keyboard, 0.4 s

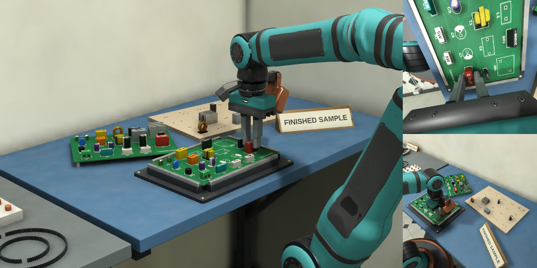R 115 547 1525, 1 100 0, -71 0 71, 22. Base. Camera 601, 0 33 95, 100 1 0

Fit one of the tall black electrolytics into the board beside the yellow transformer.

> d6 r20 w39 e1 z4
